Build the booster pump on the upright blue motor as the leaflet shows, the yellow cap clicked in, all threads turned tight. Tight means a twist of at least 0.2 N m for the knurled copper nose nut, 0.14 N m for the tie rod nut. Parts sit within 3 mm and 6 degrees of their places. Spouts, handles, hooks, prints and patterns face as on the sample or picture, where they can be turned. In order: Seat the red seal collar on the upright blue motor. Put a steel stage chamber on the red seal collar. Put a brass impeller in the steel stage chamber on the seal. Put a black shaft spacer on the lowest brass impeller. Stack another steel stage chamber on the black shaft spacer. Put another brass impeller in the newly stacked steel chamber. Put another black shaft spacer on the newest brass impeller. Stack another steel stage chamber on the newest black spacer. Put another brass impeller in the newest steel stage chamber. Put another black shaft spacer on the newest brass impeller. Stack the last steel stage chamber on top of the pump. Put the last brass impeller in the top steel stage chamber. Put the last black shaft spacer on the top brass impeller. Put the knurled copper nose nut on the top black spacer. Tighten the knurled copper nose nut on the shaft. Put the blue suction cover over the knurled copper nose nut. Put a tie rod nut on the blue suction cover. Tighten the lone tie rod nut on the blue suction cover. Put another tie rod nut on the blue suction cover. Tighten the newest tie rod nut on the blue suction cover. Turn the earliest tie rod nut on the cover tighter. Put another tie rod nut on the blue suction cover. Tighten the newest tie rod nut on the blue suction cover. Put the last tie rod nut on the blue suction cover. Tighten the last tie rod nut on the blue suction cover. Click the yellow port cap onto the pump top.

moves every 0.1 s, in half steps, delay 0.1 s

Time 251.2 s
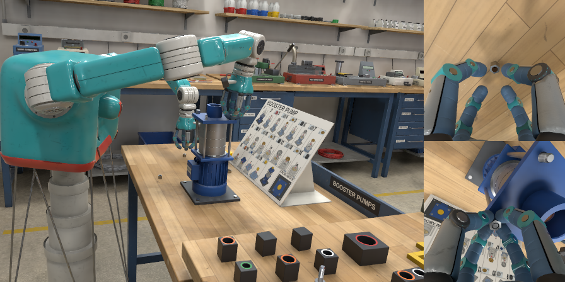C516 R519558530486599507494492600008t500490622i511500623m500511622r490500622e481515470 L481613625500600500526500404028t500520623i521500623m500479623r479500623e441533678

R500498496484618509500e494480500
R500498496484618509500t500516490i477501484r524501484
R500496496481618508500i476501484r524501485
R500496496481618508500i476501484r523501485e493482505
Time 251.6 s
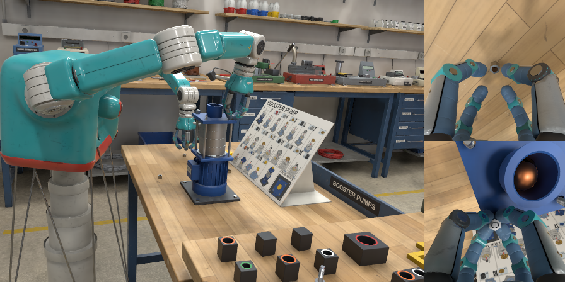C516 R519558530486599507573506568008t500489623i511500623m500510622r490500622e480511471 L481613625500600500526500404028t500520623i521500623m500479623r479500623e441533678

R500496496483618507500i476502484r523502485
R500496496483620507500i476502484r523502485
R500496496483618507500i476502484r523502485e492480506
R500496496483618507500t500517489i476502484m499478485r523502485
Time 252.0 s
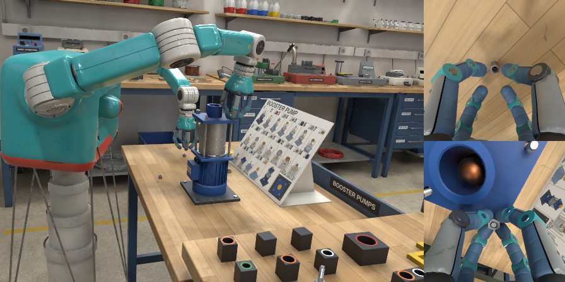C516 R519558530486599507598515486007t500489623i511500623m500510621r490500622e479507471 L481613625500600500526500404028t500520623i521500623m500479623r479500623e441533678

R500496496484618509500i477502484r524502485
R500496496484612509500t500514491i481501488m499482489r520501488e491480510
R500494496490574506500t500506497i493501496m500493496r508501496
R500494496497524503500t500499500i501500501m500501500r500500499
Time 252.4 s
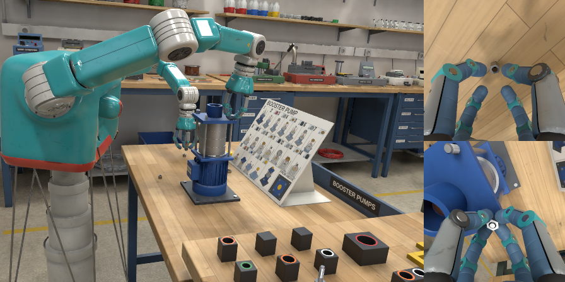C516 R519558530485599507555514417008t500488623i511500622m500509621r489500623e477503473 L481613625500600500526500404028t500520623i521500623m500479623r479500623e441533678

R498492496506462500500t500498500i502500501m500502500r499500499
R499490498516410496500t500498499i503500500m500503500r498500499
R497492499519388494500t500497499i504500500m500504500r496500500e509518496
R497494499520384492500t500495499i506500500m500507501r494500500e510516498
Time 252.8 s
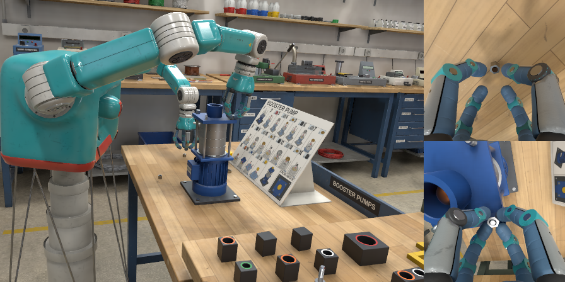C516 R519557529484598508582518445014t500484624i513500623m500512621r487500623e478505473 L481613625500600500526500404028t500520623i521500623m500479623r479500623e441533678

R498496501520382492500r494500500
R498498501520382492500t500499500i502500500m500502501r498500500
R498498501520384492500t500502500m500500501e506516498
R496498502520384490500i499500500m500500501
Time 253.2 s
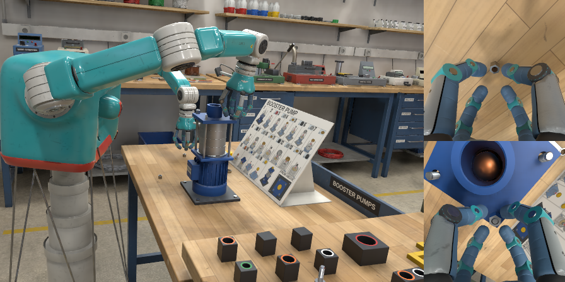C516 R519557529483598508594514530023t500481623i518500623m500517622r482500623e479509471 L481613625500600500526500404028t500520623i521500623m500479623r479500623e441533678

R496496502520382490500
R497498499520382490500e507518497
R498498501520382492500
R498498501520384492500e504512500
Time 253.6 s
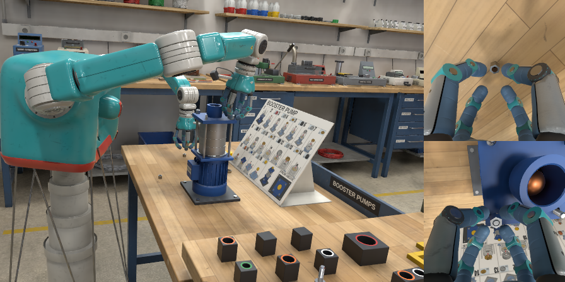C516 R519557529483598508527497596021t500483623i517500623m500517623r483500623e481514471 L481613625500600500526500404028t500520623i521500623m500479623r479500623e441533678

R498498501520384490500
R497496499520384490500
R497498499520382492500
R498498501520382492500e503512501
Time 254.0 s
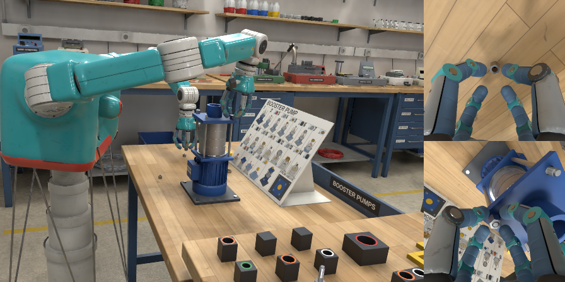C516 R519557529483598508443484581021t500483623i517500623m500517623r483500623e482517470 L481613625500600500526500404028t500520623i521500623m500479623r479500623e441533678

R498498501520382490500
R496496502520384490500t500503500i496500500m500497500r502500500
R498498501520384490500t500504500i495500500m500495500r504500500e502510499
R498502501517388489500t500504500i495500500m500495500
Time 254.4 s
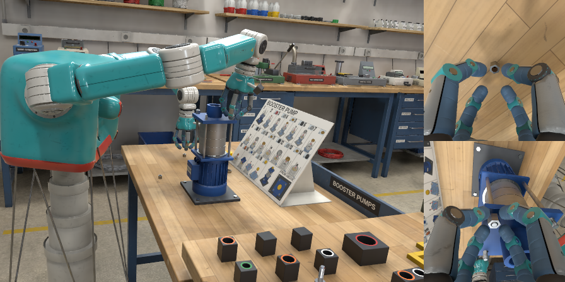C516 R519557529483598508403482516019t500484623i516500623m500516623r483500623e482519471 L481613625500600500526500404028t500520623i521500623m500479623r479500623e441533678

R497502499510428492500t500504500i494500500m500495500r504500500
R497500499502472495500t500504500i494500499m500499499r504500500
Rt500499500i500500499r504500500
R498500501t500505497i491500495m500490495r509500496
